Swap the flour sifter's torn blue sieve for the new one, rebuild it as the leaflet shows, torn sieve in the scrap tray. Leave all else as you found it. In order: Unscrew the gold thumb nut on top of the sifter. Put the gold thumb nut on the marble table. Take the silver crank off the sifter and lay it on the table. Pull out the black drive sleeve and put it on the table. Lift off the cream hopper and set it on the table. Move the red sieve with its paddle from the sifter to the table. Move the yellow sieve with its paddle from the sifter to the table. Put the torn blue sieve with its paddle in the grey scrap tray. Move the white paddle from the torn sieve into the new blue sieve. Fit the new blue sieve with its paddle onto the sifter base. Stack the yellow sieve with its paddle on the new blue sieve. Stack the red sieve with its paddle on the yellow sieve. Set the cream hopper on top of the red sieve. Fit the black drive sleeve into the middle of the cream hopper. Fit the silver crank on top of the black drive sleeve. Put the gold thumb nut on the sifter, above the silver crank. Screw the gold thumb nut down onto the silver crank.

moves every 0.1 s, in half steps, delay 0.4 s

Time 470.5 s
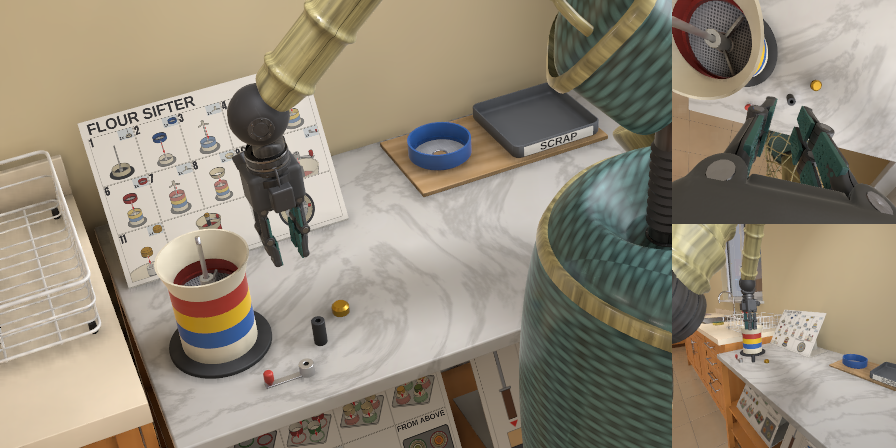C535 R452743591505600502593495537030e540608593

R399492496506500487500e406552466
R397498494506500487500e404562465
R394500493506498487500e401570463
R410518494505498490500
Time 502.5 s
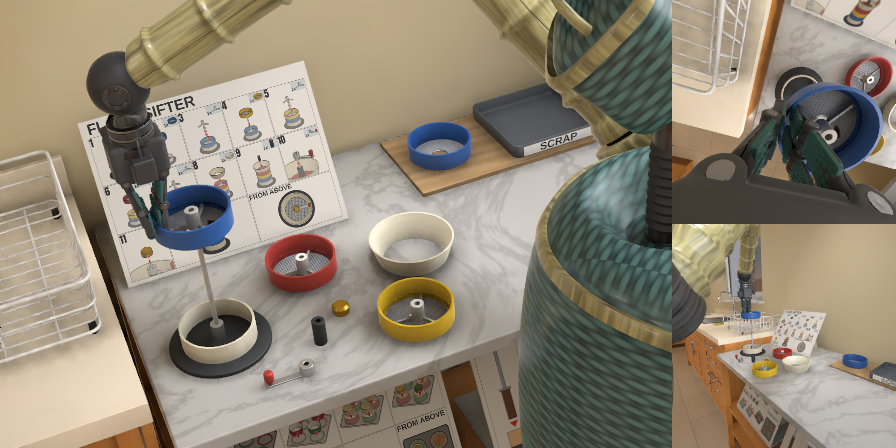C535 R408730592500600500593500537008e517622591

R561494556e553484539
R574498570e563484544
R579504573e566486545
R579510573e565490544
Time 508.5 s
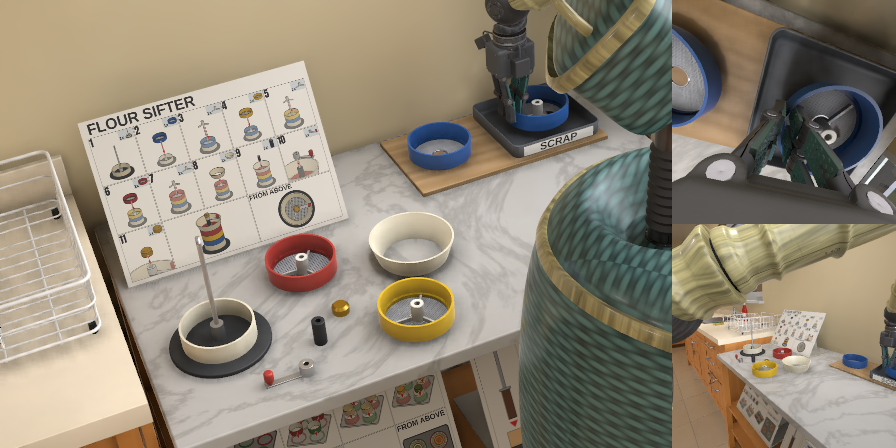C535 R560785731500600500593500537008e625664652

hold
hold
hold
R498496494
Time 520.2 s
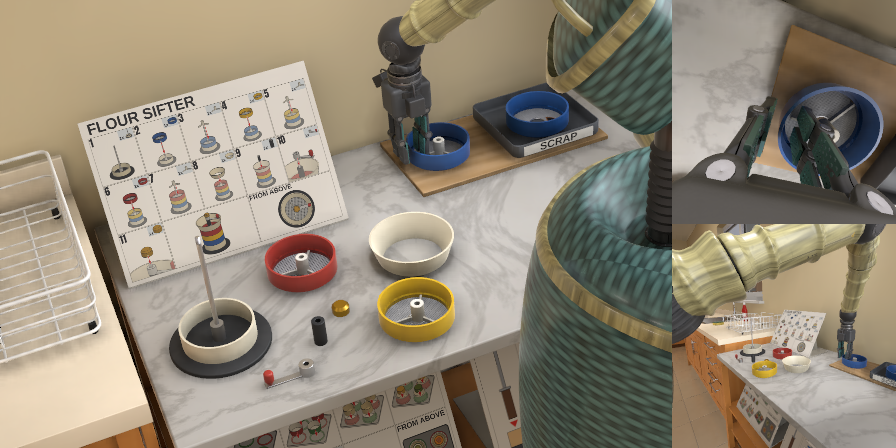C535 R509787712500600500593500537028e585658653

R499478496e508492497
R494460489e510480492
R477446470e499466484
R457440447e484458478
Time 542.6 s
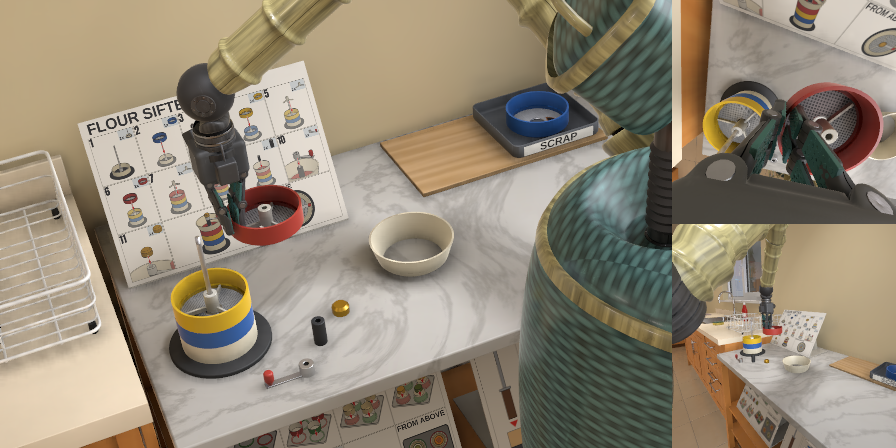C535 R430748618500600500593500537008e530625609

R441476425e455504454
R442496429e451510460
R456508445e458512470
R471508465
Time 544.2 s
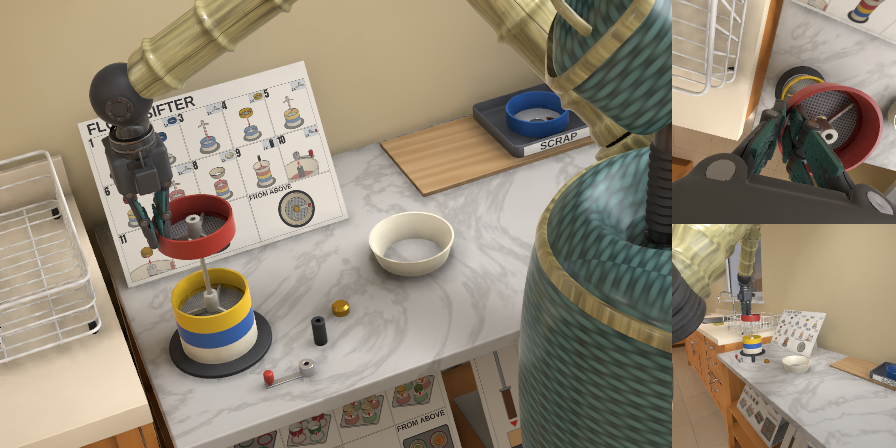C535 R408736591500600500593500537008e515625592

R500516500
R500536500
R500560500e480526509
R500574500e477532512
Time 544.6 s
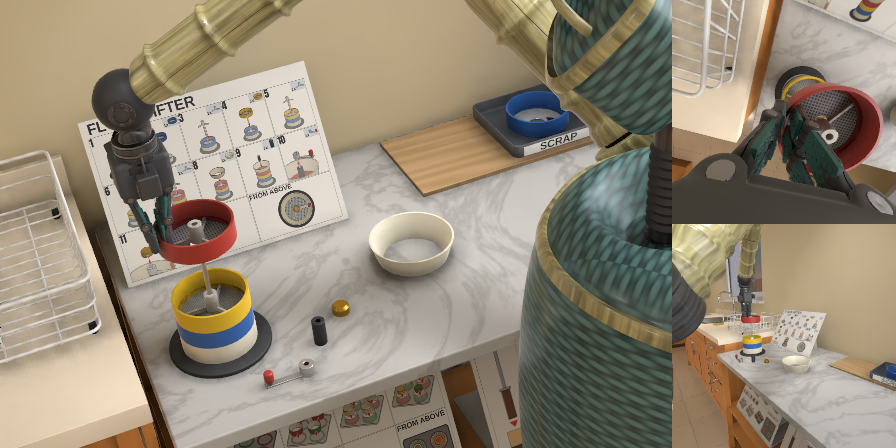C535 R408737591500600500593500537008e515625592

R501576502e473534509
R501568502e476530504
R502550499e482522502
R501532497e488514502
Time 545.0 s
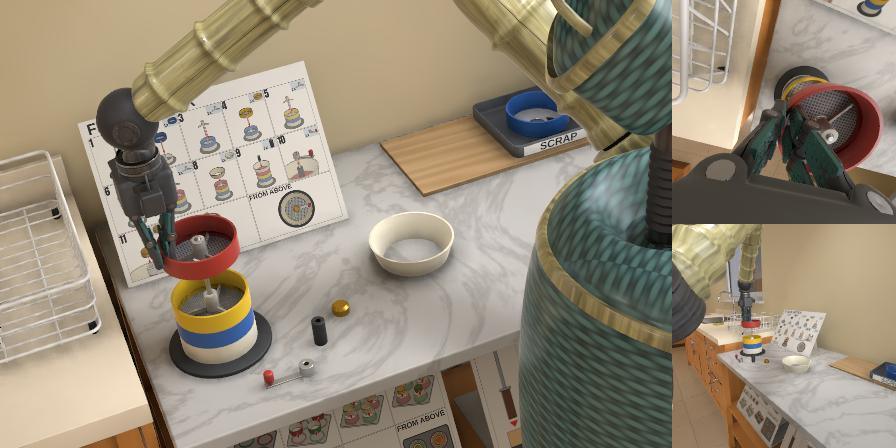C535 R408749591500600500593500537008e511630594

R501520497
R502518499
R500510500
hold
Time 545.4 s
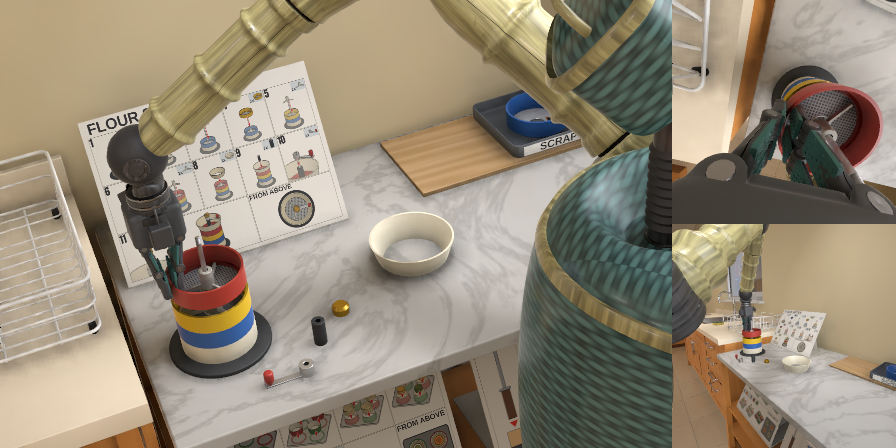C535 R408761592500600500593500536008e507635595

hold
hold
R500500500500500500522
hold
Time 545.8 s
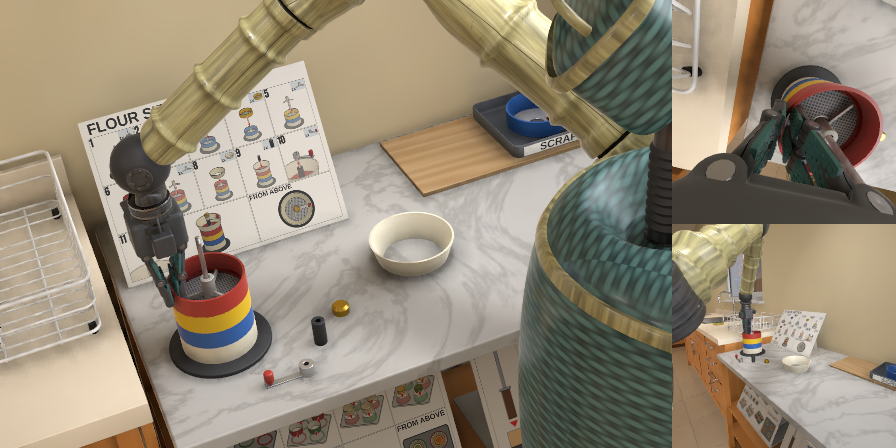C535 R408763592500600500593500536008e506636595

hold
hold
R499490498
R499472498
R502446499
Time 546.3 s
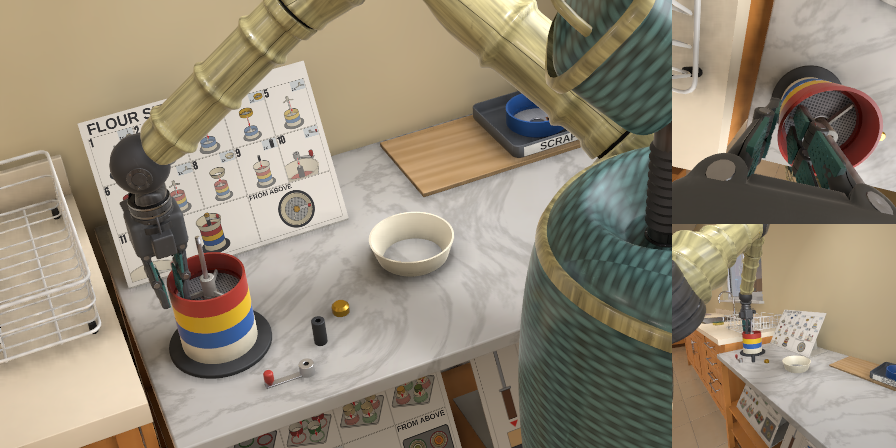C535 R408763592500600500593500536031e506636595

R502422499
R500406500e532464496
R499400498e533464497
R516416509501500497500e536464501
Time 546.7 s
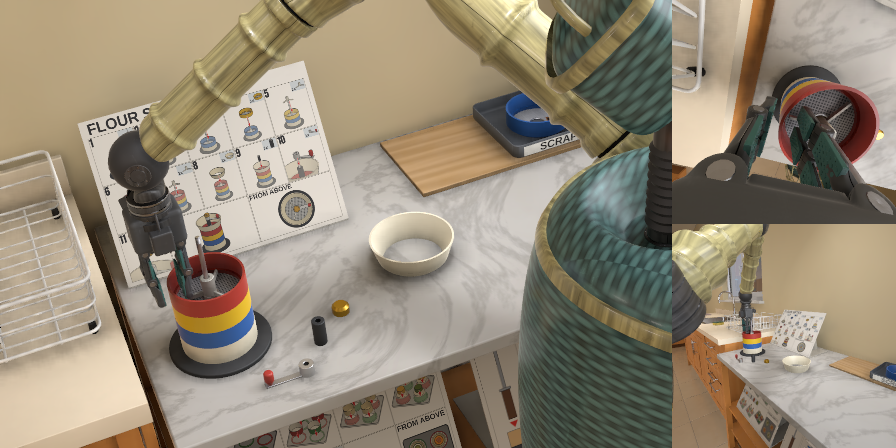C535 R408759592500600500593500536030e508633594

R545448527503500495500
R573476541501500491500
R586490549503500491500
R587500551503500491500e552476523
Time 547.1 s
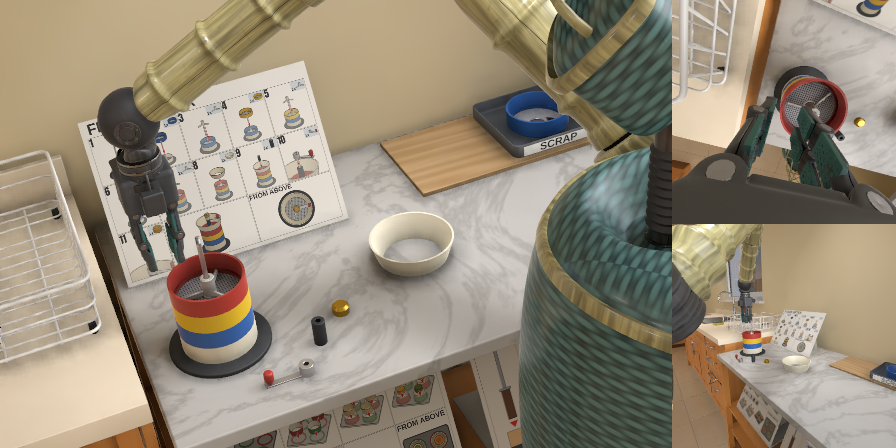C535 R409739592500600500593500537030e516624593

R585510547503500491500e549484526
R583528546505500490500e537492523
R578548545505500490500
R573558543503500491500
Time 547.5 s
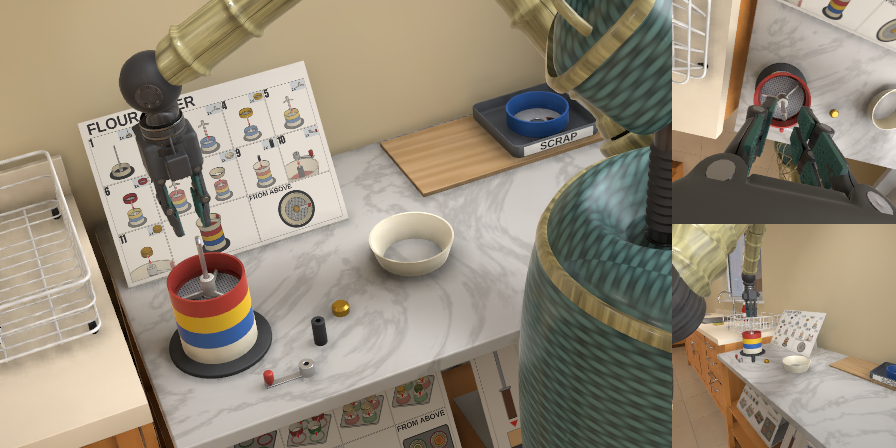C535 R425734601505600502593494537030e528618597

R575560542503500491500
R575558540503500491500e514508523
R575558540503500491500e513512525
R573560541504500492500e510512522
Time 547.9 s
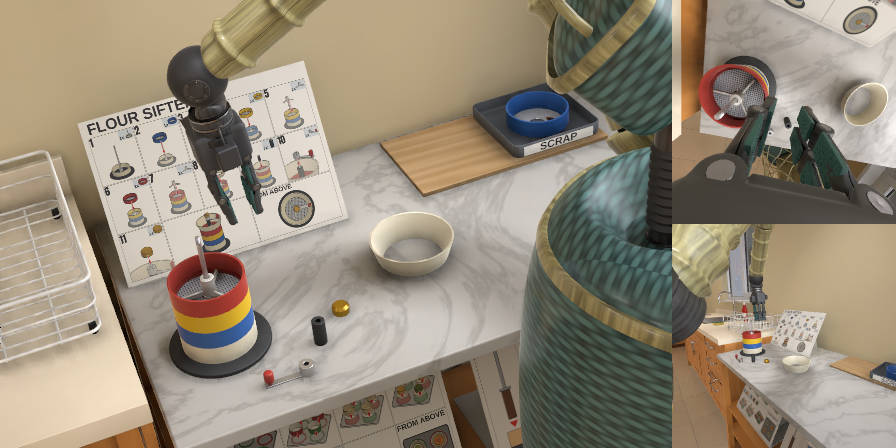C535 R442741611511599505592488536030e535617602

R571558542504500492500e506510519
R573556541504500492500e504512520
R572556539503500491500e504514520
R572556539504500492500e500516519
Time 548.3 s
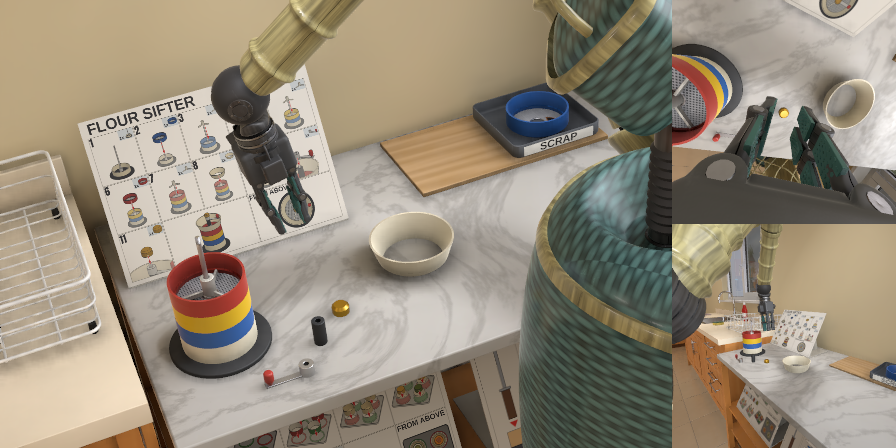C535 R459755620518598507591481536030e538619607

R567554537504500492500e499514517
R554546528503500495500
R531538517503500495500
R513526508
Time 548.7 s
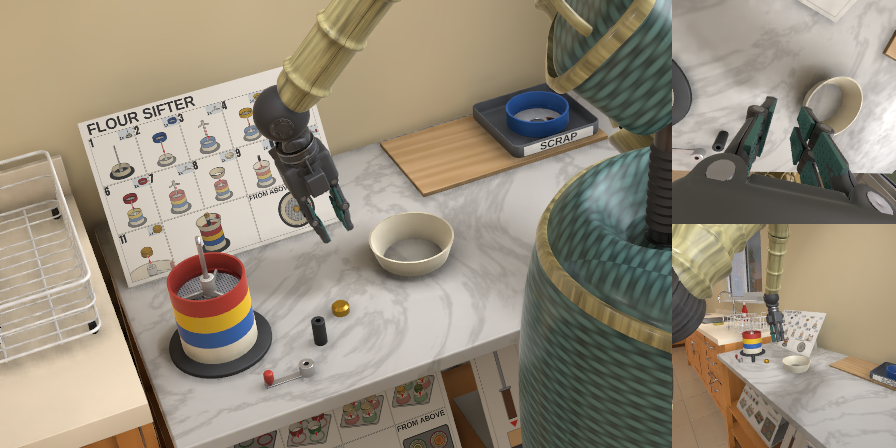C535 R475768629524597509590475536030e539622612

hold
hold
hold
hold
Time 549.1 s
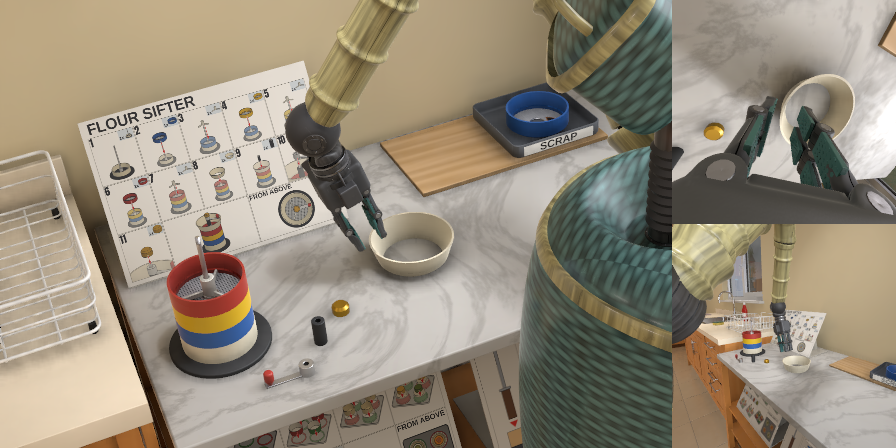C535 R485778635527596511589471535030e537625614

R502514499
R507526502
R511534503
R511536503e490520514
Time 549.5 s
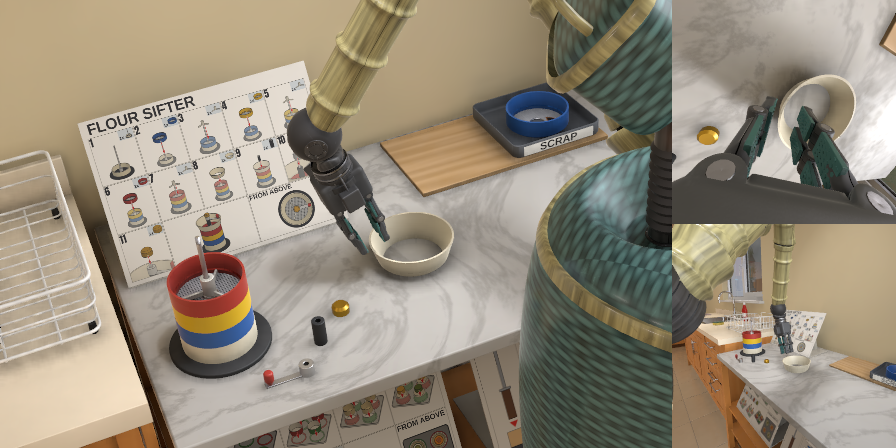C535 R485778635527596511589470535030e537625614

R509534503e492520513
R508528504
R504514501
hold
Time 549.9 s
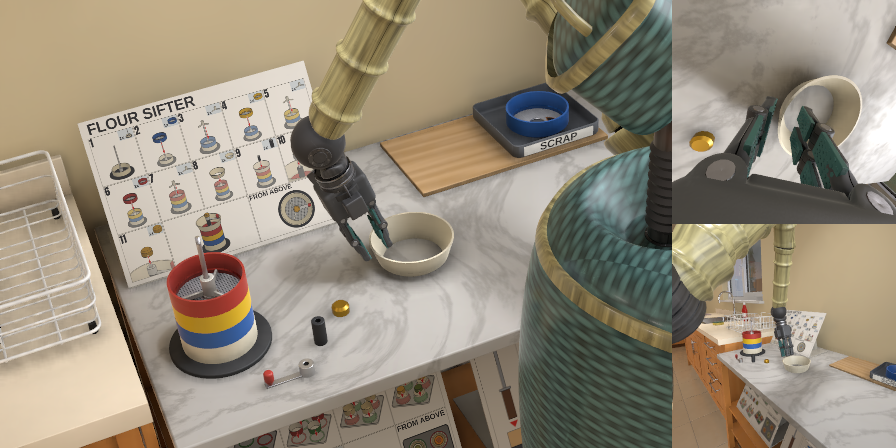C535 R487784635528595511589470535030e534629616

hold
R500500500500500500470
hold
hold
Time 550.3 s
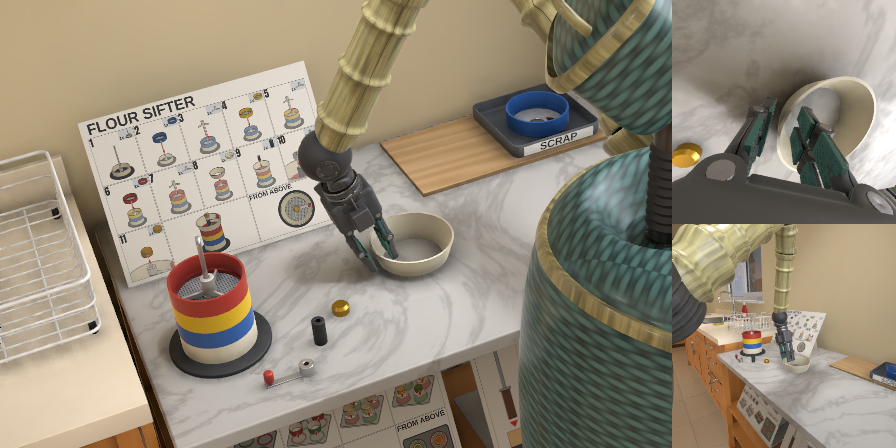C535 R488789636528595511589470535030e533631617

hold
R499496498
R499478498
R492456494
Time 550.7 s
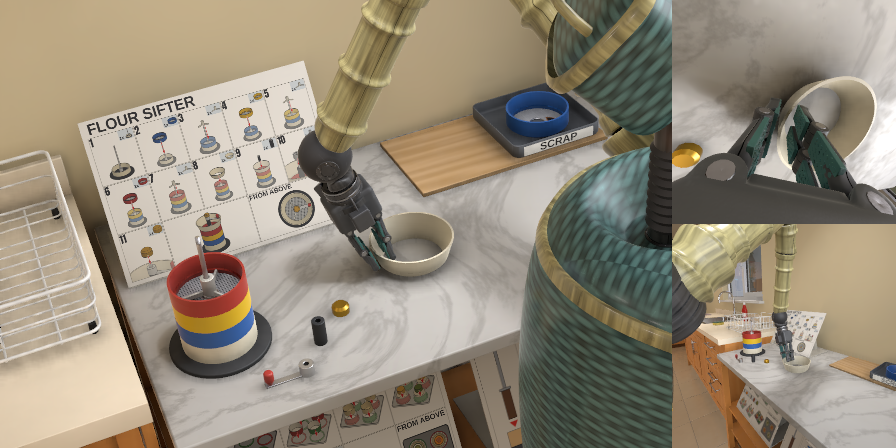C535 R488789636528595511589470535010e533631617

R473438484
R451428472e511470477
R433428463e500476475
R427430459e490478470
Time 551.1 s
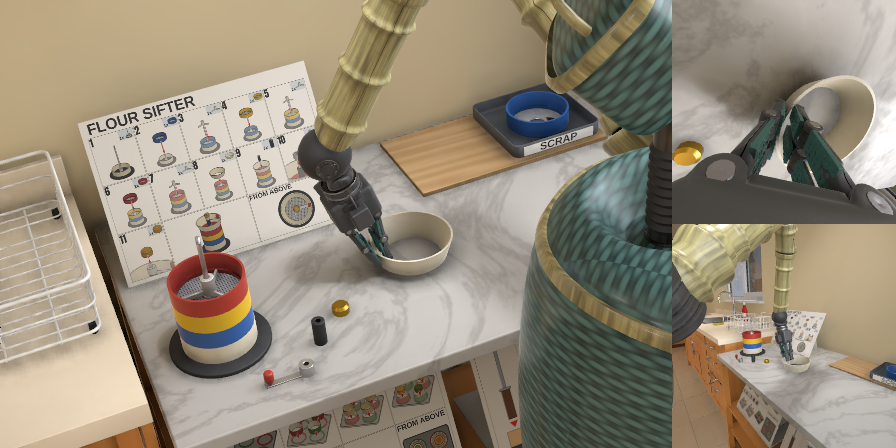C535 R488786636527596511589471535010e535628616

R425432458e485482467
R424430456e484484465
R422430456e482486466
R425432458e478488467
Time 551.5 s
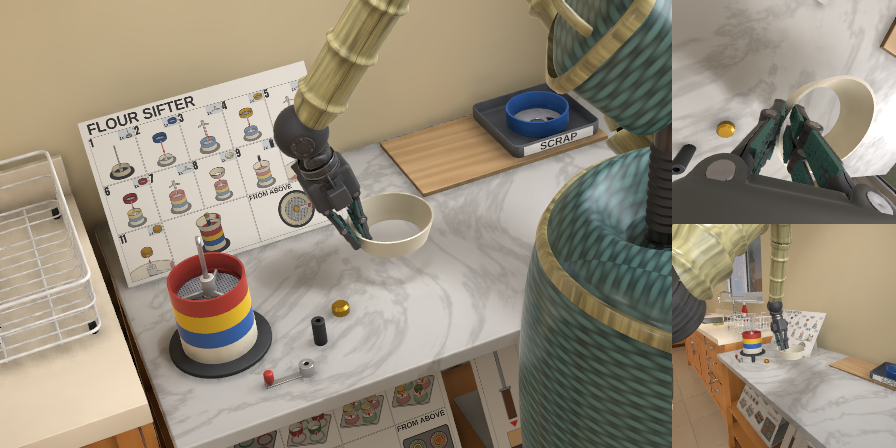C535 R476771629527596511589470535010e535622609

R425434458e477490468
R423432458e476494466
R425432458e473496465
R425432458e471498465
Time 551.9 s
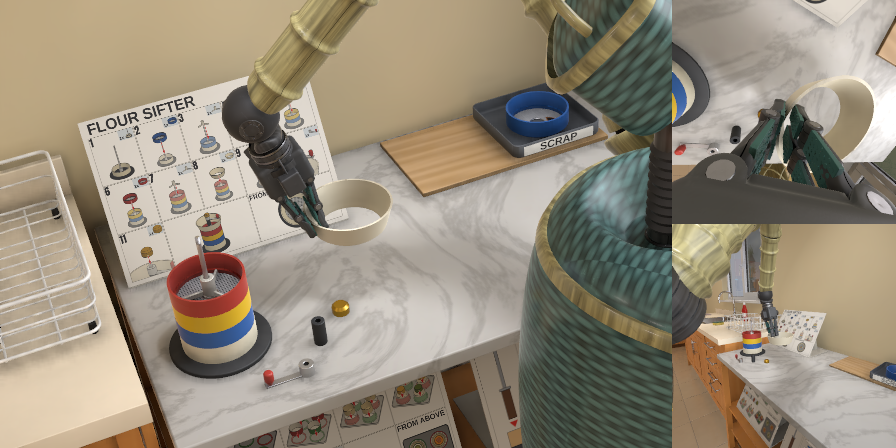C535 R459755620527596511589470535010e531619602

R422434455e466500463
R419444453e460508463
R412464451e447522463
R409486448e437534462
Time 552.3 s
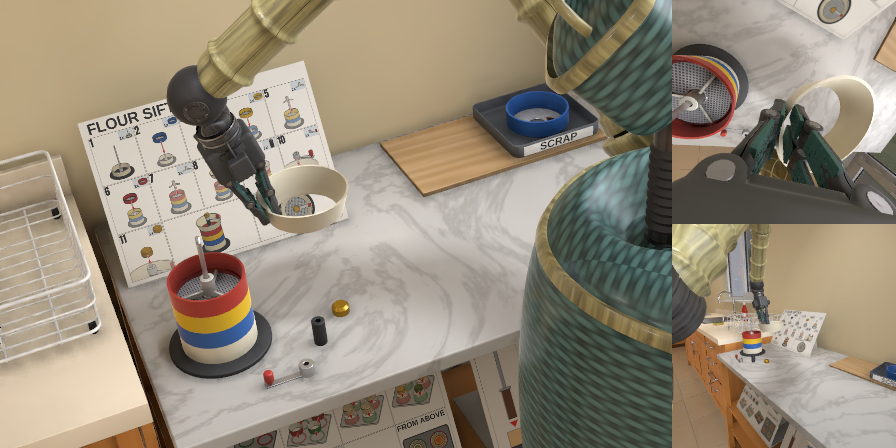C535 R443740611528595511589470535010e525618594

R407500449e432542462
R414506451501500502500
R435508463
R461508477
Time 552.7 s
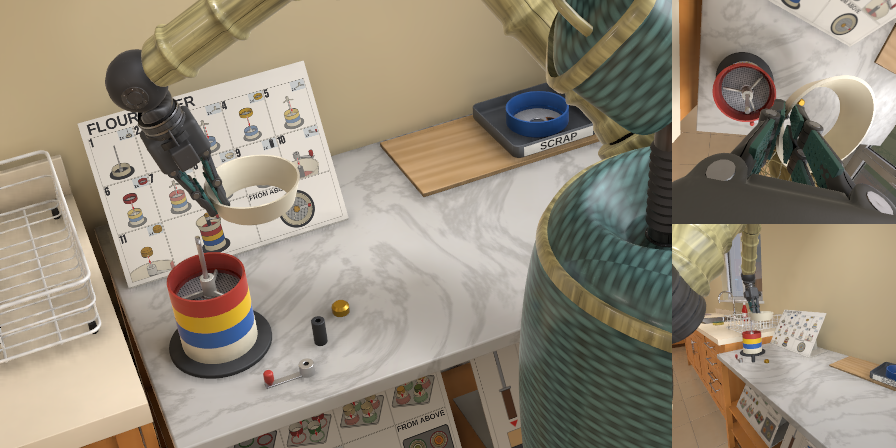C535 R424729600528595511589470535010e513623586

R482506491
hold
hold
hold
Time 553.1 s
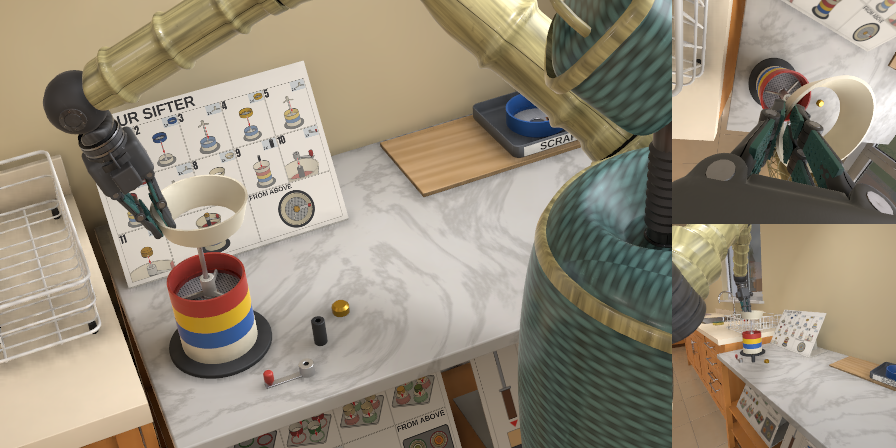C535 R407731591528595511589470535010e502630579

R502516499
R502536499
R502558499e487524511
R500568500
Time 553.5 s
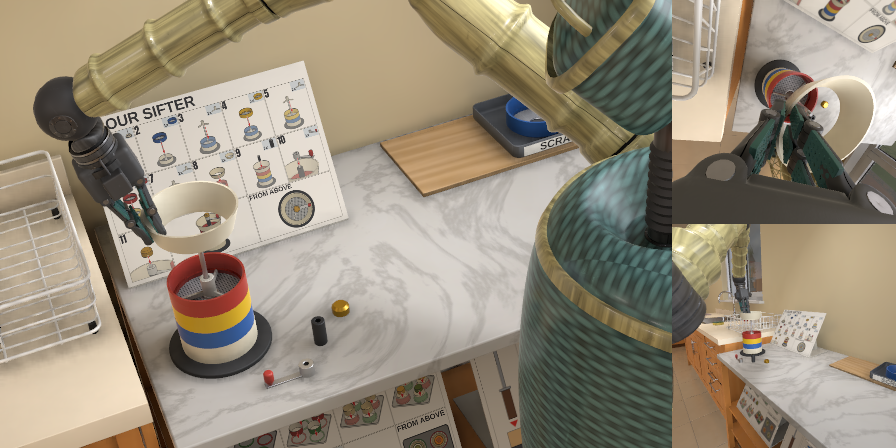C535 R406731591527596511589471535010e501631579

R502566499
R502556499
R502538499
R502526499
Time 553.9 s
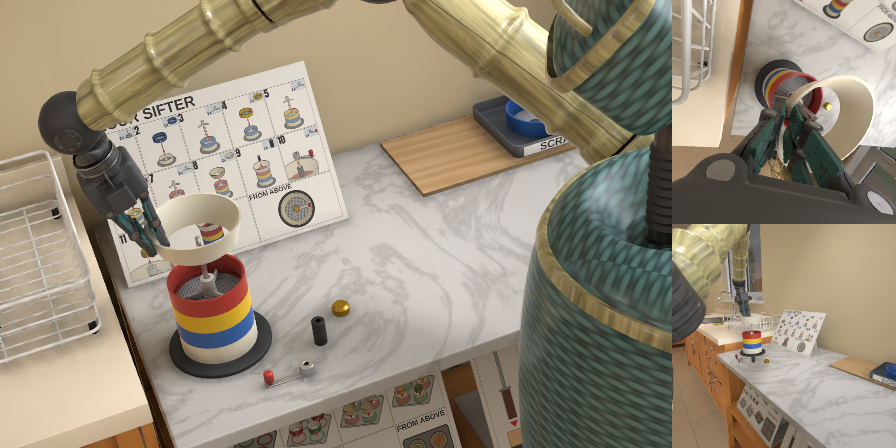C535 R406741590527596511589471535010e498636580

R500518500
R500516500
R500508500
hold
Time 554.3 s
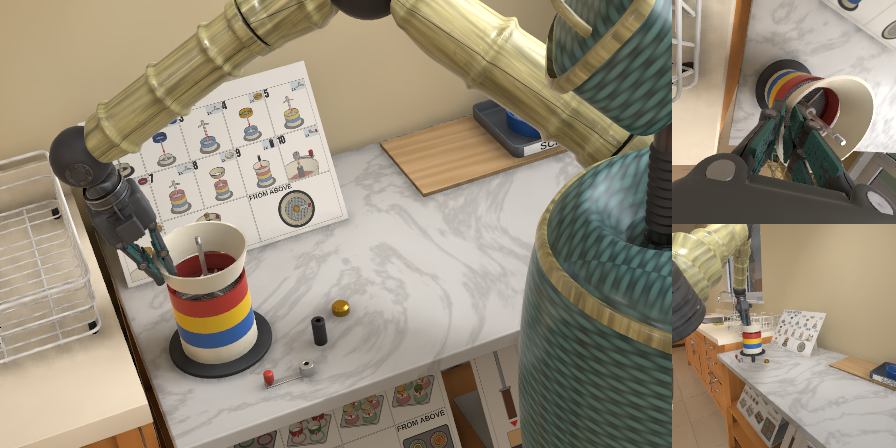C535 R406752591527596511589471535010e496639581

hold
R500500500500500500520
hold
hold
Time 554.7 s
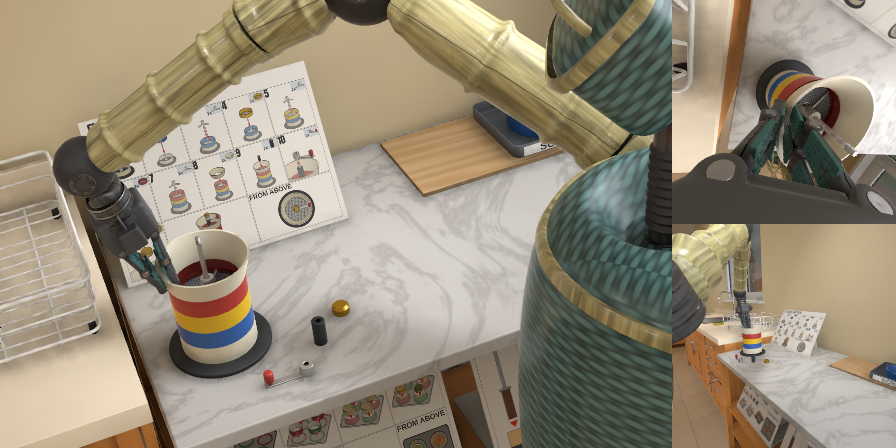C535 R406755591527596511589471535010e495640581

hold
R499490498
R492472496e505494503
R490448495500500500512
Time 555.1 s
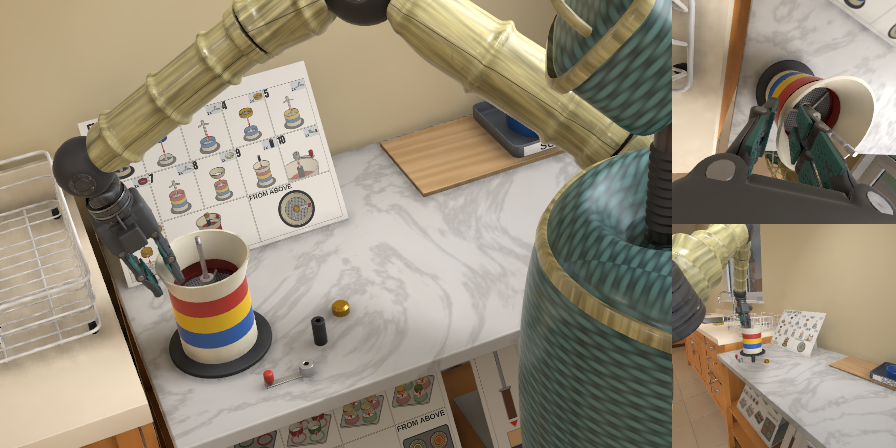C535 R406755591527596511589471535030e495640581

R492426494
R504414494499500503500
R529418499497500505500e549444507
R558442504496500508500e568434521
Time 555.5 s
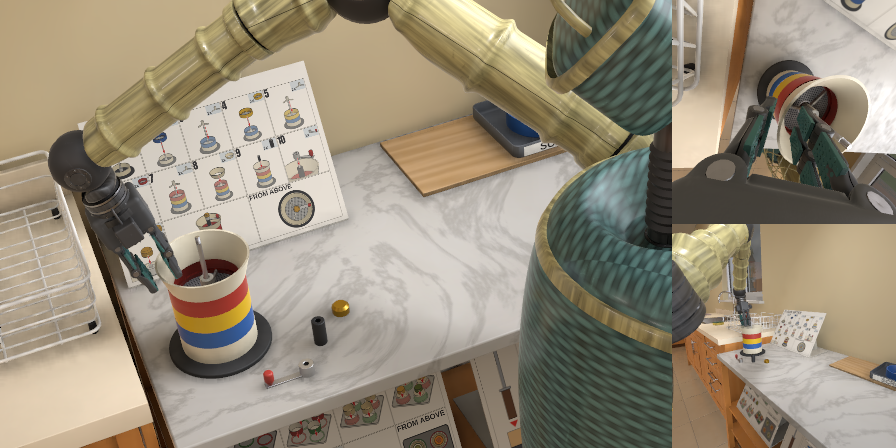C535 R405749590527596511589471535030e496639580

R584476506495500510500e582432531
R599498505494500513500e592434535
R601504504494500513500e594440536
R601508504494500513500e592450535
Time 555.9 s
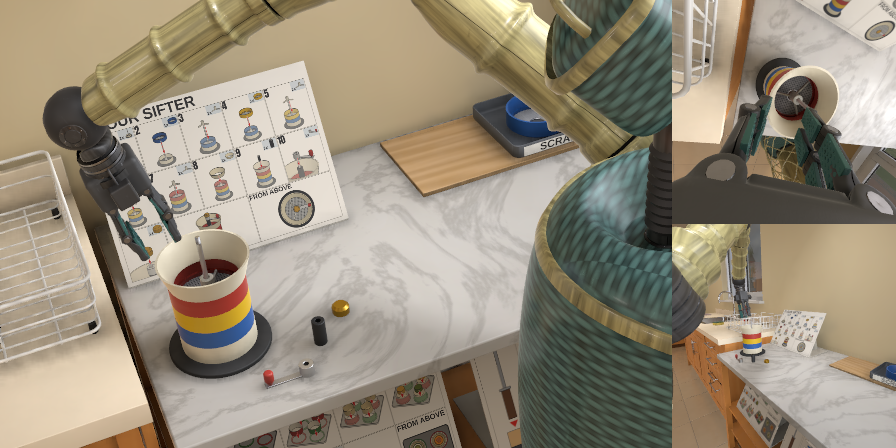C535 R411733590523597510590475536042e506627581

R596518504496500512500e585460535
R594534504495502510500
R588546504493500511500
R577562502495500510500
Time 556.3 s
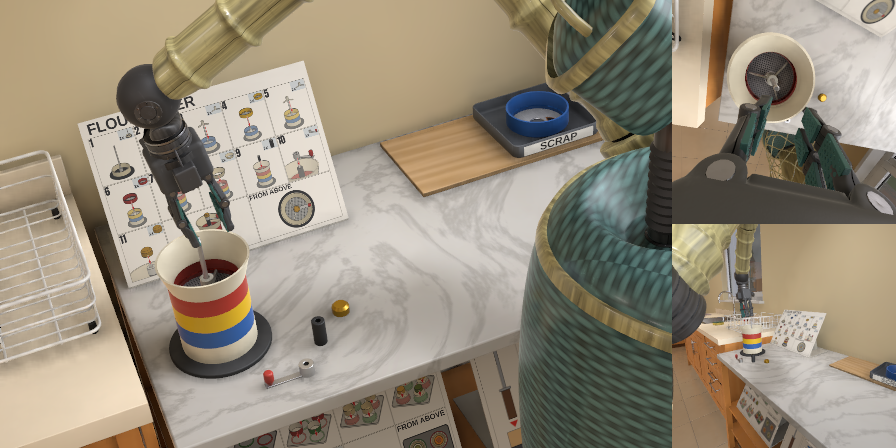C535 R433733591513599506592486537042e527613589

R562574502496500508500
R547586501497500505500e493518523
R532594502
R524596502499500503500
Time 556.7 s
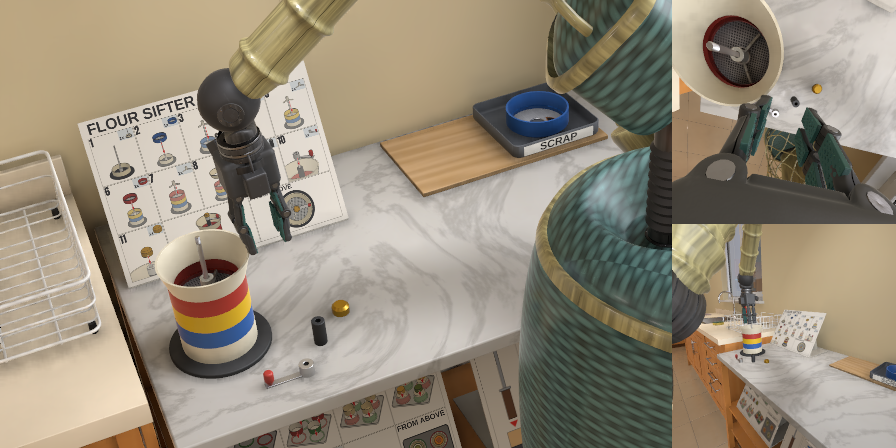C535 R452744591504600502593495537042e540608595

R521590499
R516576499499500503500e461532509
R510556499
R504532501
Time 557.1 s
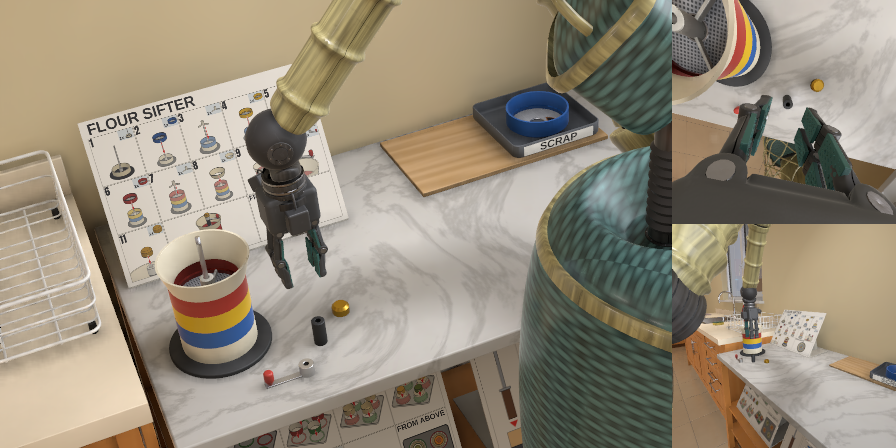C535 R460764592501600501593499537042e535613598

R502512499
hold
R500498500
hold
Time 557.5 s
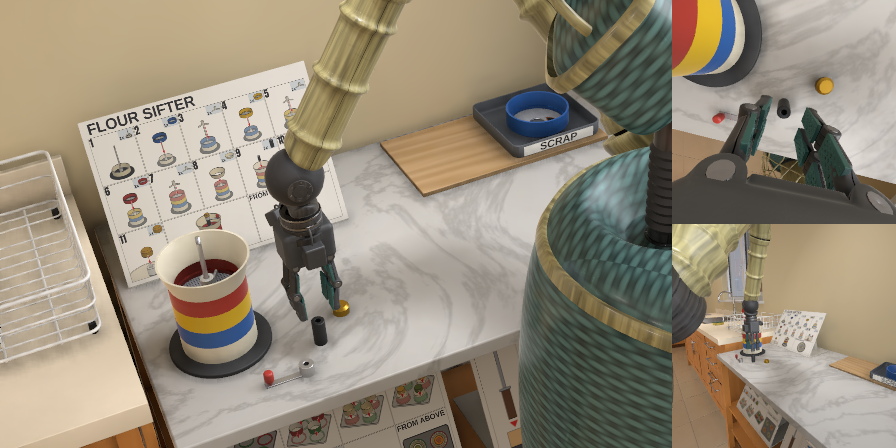C535 R463777592500600500593500537042e528619599

hold
R499512498
R499526498
R500536500
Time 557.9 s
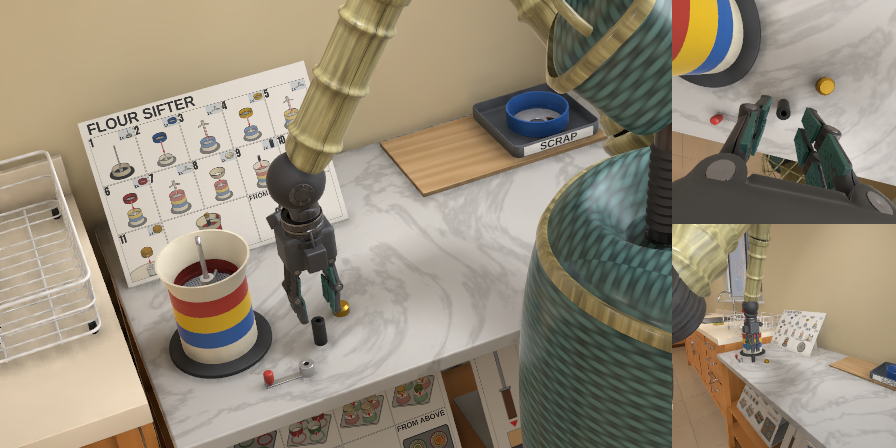C535 R463777592500600500593500537042e528619599

R500538500
R502534499
R499526498
R499516498
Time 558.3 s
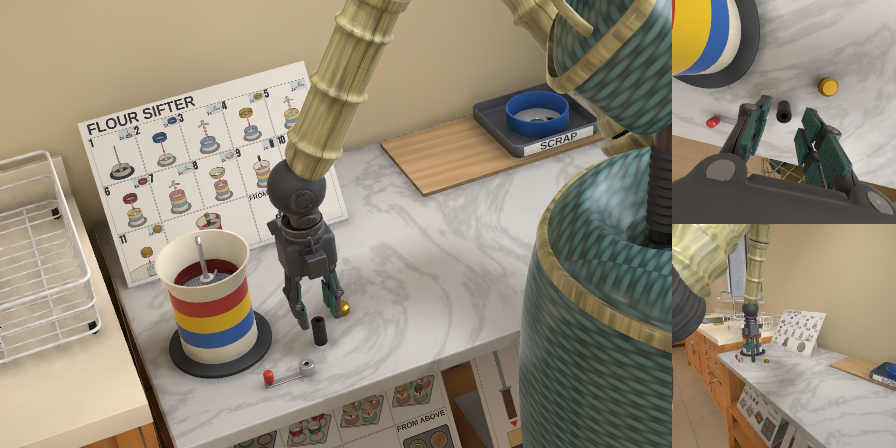C535 R462782592500600500593500537042e524622598

hold
hold
R502498499500500500471
hold
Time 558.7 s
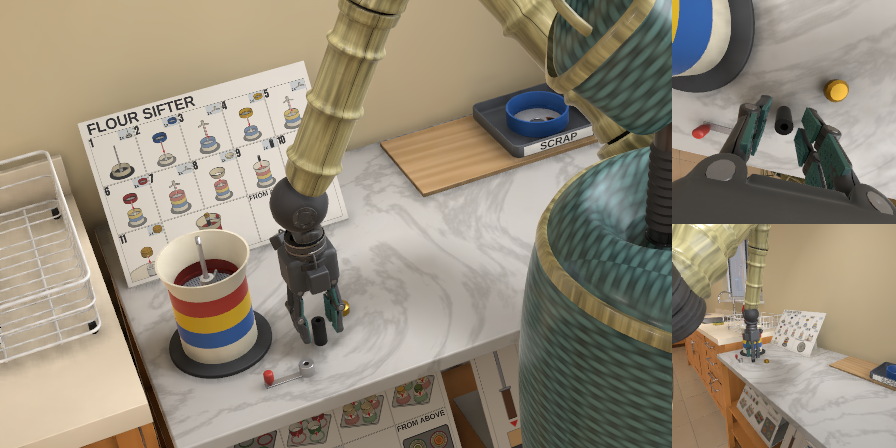C535 R462788592500600500593500537042e519625597

hold
hold
R500496500
R500482500500500500495e518492509
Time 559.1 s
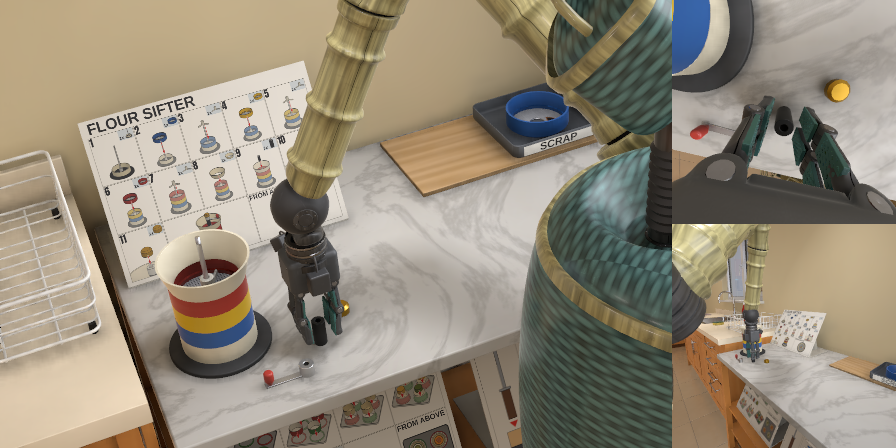C535 R463788592500600500593500537017e519625597

R498462501
R494438500
R489418499
R485408501e561462507
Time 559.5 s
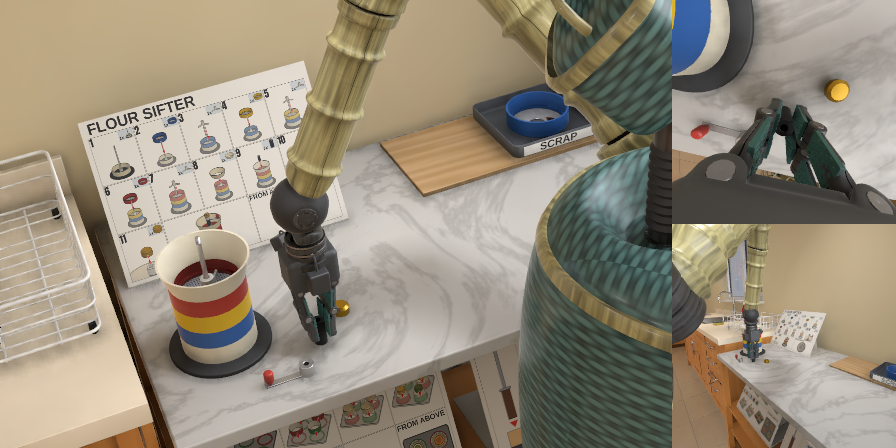C535 R463787592500600500593500537017e521624598

R484404501e562464509
R482404504e556466504
R480402503e552470499
R471406501e541478497
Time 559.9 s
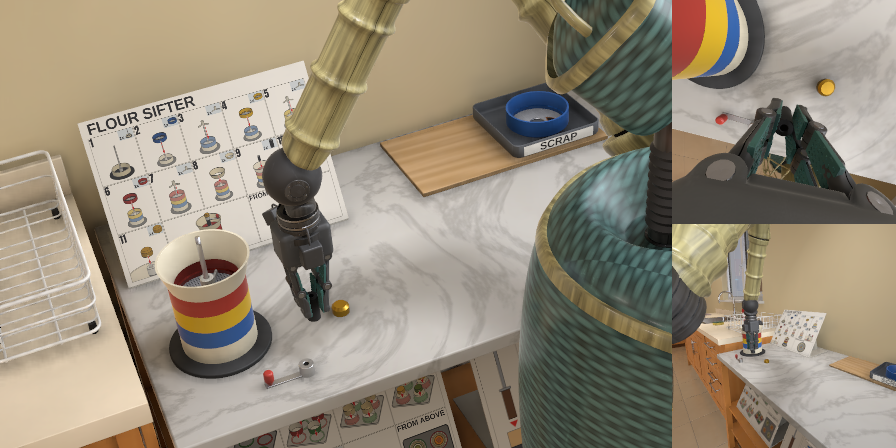C535 R460770592500600500593500537017e532616599

R461414503e525486498
R439426508e501496497
R423442509e477508495
R415450510e464516493
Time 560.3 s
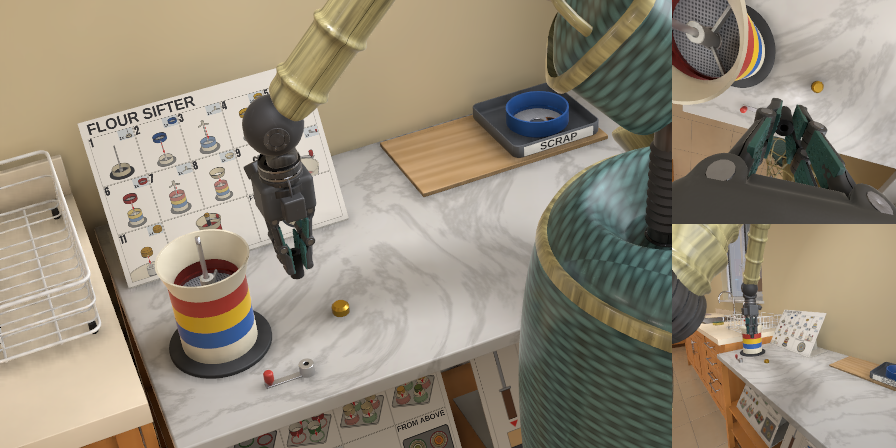C535 R456749592500600500593500537017e543609599

R414454508e458518493
R414466508e451524493
R421484510e447528494
R437500508e456526496
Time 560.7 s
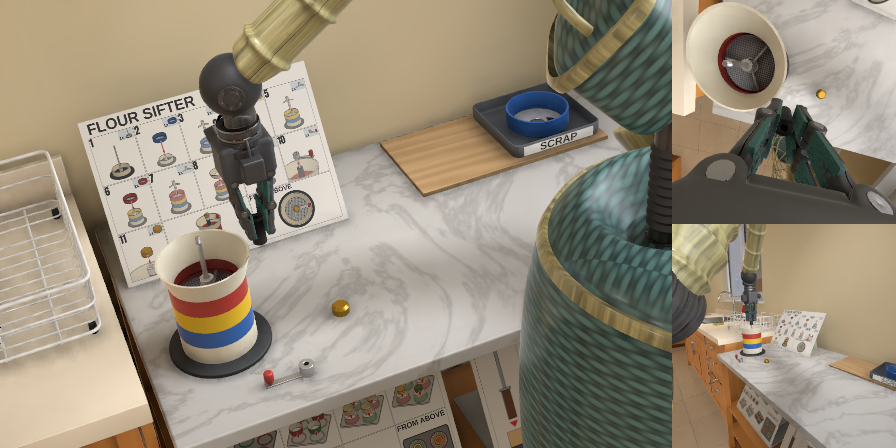C535 R441734595501600500593500537017e540610598

R459508503e470518498
R483506499
hold
R500500500
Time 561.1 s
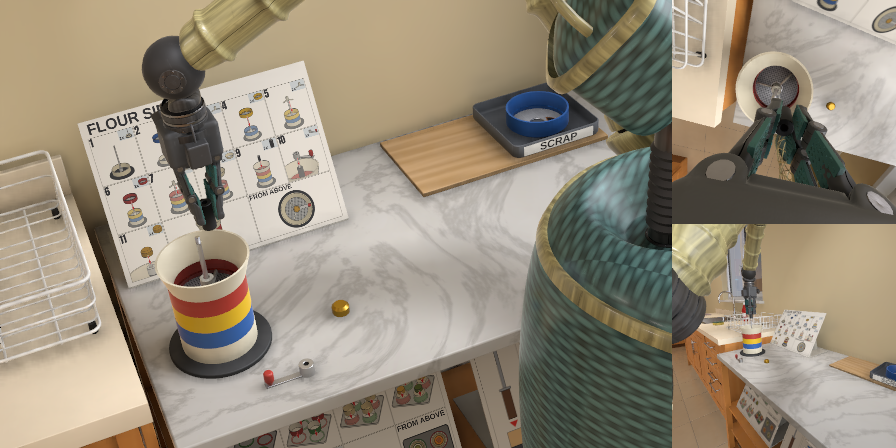C535 R424729597501600500593499537017e530616596

hold
hold
hold
R502508499
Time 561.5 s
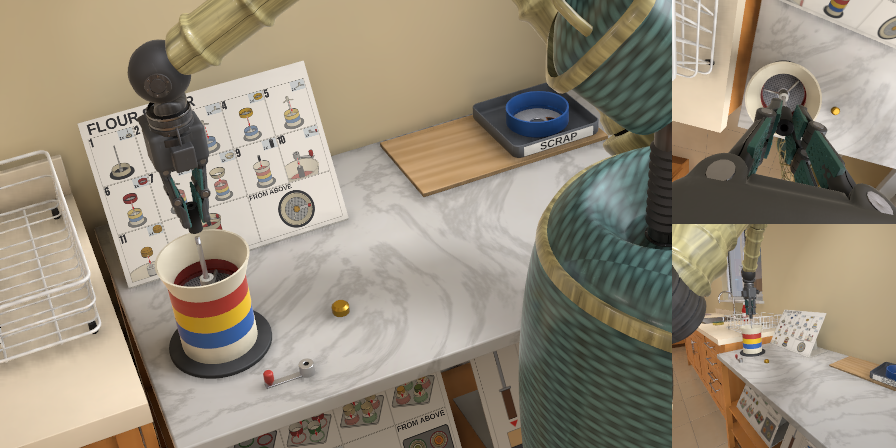C535 R422730597500600500593500537017e528617596

R501518497
R499524498
R499522498
R502528499
